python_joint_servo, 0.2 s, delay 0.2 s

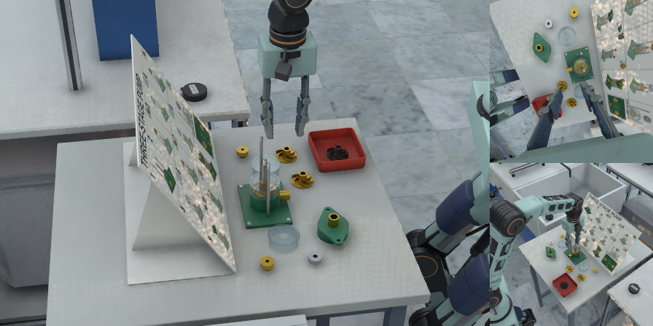R joints -4 22 19 97 -8 62 -77, 491 163 170, 0 0 -100, 98 22 0, 45. Torso joints 367. Base. Camera 466 1402 1059, 6 -78 -62, -100 -8 0
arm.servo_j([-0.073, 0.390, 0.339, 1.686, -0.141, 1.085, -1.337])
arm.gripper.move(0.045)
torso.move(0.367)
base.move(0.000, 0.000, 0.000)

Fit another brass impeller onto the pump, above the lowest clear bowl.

arm.servo_j([-0.019, 0.374, 0.317, 1.930, -0.154, 0.867, -1.374])
arm.gripper.move(0.032)
